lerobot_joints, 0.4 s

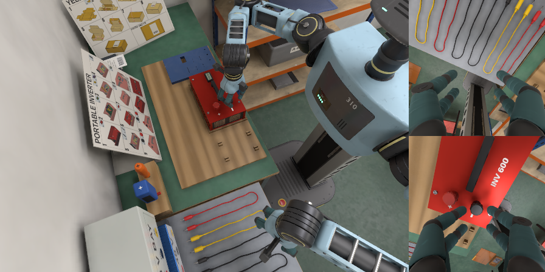R joints 55 71 -49 138 -91 103 39, 334 -238 129, 0 0 -100, -92 -40 0, 34, tips 18 -25 131, 19 25 131, -19 25 131, -19 -25 131. L joints 110 63 -99 116 -78 94 -12, 419 242 183, 0 0 -100, 43 -90 0, 66, tips 18 41 131, 19 -41 131, -19 -41 131, -19 41 131. Torso joints 681. Base. Camera 578 235 896, -10 -43 -90, -93 36 -6
{"right_j1.pos": 54.9, "right_j2.pos": 71.1, "right_j3.pos": -48.7, "right_j4.pos": 137.6, "right_j5.pos": -91.5, "right_j6.pos": 102.9, "right_j7.pos": 38.7, "right_grip.pos": 30, "right_thumb_x.pos": 18.5, "right_thumb_y.pos": -24.8, "right_thumb_z.pos": 131.2, "right_index_x.pos": 18.6, "right_index_y.pos": 25.1, "right_index_z.pos": 131.3, "right_middle_x.pos": -18.6, "right_middle_y.pos": 25.2, "right_middle_z.pos": 131.2, "right_ring_x.pos": -18.6, "right_ring_y.pos": -25.3, "right_ring_z.pos": 131.1, "left_j1.pos": 110.0, "left_j2.pos": 62.9, "left_j3.pos": -98.8, "left_j4.pos": 116.1, "left_j5.pos": -77.9, "left_j6.pos": 94.0, "left_j7.pos": -11.9, "left_grip.pos": 59, "left_thumb_x.pos": 18.3, "left_thumb_y.pos": 41.1, "left_thumb_z.pos": 130.6, "left_index_x.pos": 18.6, "left_index_y.pos": -41.0, "left_index_z.pos": 130.9, "left_middle_x.pos": -18.6, "left_middle_y.pos": -41.0, "left_middle_z.pos": 130.9, "left_ring_x.pos": -18.6, "left_ring_y.pos": 40.6, "left_ring_z.pos": 131.1, "t1.pos": 681.3, "forward.pos": 0.0, "left.pos": 0.0, "turn_left.pos": 0.0}

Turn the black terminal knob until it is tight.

{"right_j1.pos": 54.2, "right_j2.pos": 74.3, "right_j3.pos": -48.4, "right_j4.pos": 140.5, "right_j5.pos": -90.4, "right_j6.pos": 101.0, "right_j7.pos": -5.5, "right_grip.pos": 30, "right_thumb_x.pos": 18.5, "right_thumb_y.pos": -25.4, "right_thumb_z.pos": 131.1, "right_index_x.pos": 18.6, "right_index_y.pos": 25.2, "right_index_z.pos": 131.2, "right_middle_x.pos": -18.6, "right_middle_y.pos": 25.3, "right_middle_z.pos": 131.1, "right_ring_x.pos": -18.6, "right_ring_y.pos": -26.2, "right_ring_z.pos": 131.7, "left_j1.pos": 110.0, "left_j2.pos": 63.0, "left_j3.pos": -98.8, "left_j4.pos": 116.1, "left_j5.pos": -77.9, "left_j6.pos": 94.0, "left_j7.pos": -11.9, "left_grip.pos": 59, "left_thumb_x.pos": 18.3, "left_thumb_y.pos": 42.1, "left_thumb_z.pos": 130.6, "left_index_x.pos": 18.6, "left_index_y.pos": -41.3, "left_index_z.pos": 130.9, "left_middle_x.pos": -18.6, "left_middle_y.pos": -41.3, "left_middle_z.pos": 130.9, "left_ring_x.pos": -18.6, "left_ring_y.pos": 40.9, "left_ring_z.pos": 131.1, "t1.pos": 681.2, "forward.pos": -0.1, "left.pos": 0.0, "turn_left.pos": 0.0}
